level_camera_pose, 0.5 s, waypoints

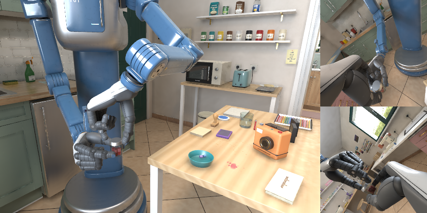R -145 327 595, 94 -4 -34, -34 0 -94, 16, tips 22 41 176, 21 92 178, 9 64 89, -14 61 79, -31 59 72. L -141 277 592, 0 100 1, 93 0 -37, 33, tips 21 -28 177, 22 -104 178, 9 -62 104, -14 -58 93, -30 -56 84. Camera 1239, 0 28 96, 100 -1 0
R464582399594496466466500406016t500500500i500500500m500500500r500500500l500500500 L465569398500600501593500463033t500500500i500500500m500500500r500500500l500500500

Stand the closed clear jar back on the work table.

R464582399594496466466500406001t500516496i503484496l501500501 L465571399499600501586500550033t501501500m500500502r500501501l501501501
